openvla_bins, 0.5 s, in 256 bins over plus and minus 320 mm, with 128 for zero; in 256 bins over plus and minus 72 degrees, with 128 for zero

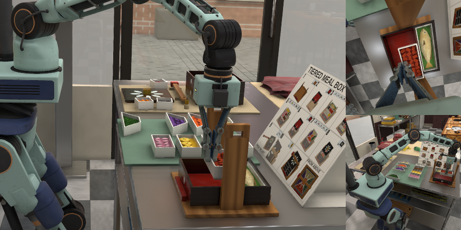R 89 89 1352, -7 95 30, 99 2 15, 2. Base. Camera 578, 5 -96 -28

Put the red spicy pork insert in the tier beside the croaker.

131 129 127 128 128 128 0 128 128 128
